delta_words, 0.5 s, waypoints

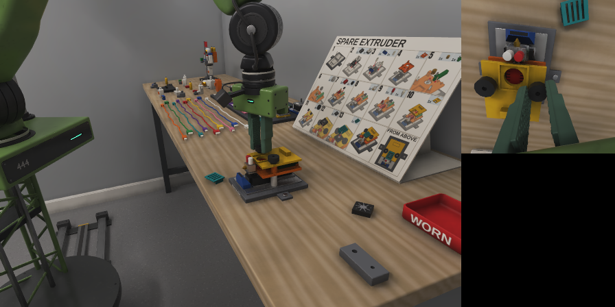R 48 251 608, 0 100 0, -65 0 76, 21. Base. Camera 317, -3 38 92, 100 7 0

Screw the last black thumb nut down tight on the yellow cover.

R left 1 up 1 near 1 cw 47 close 10 B500500500
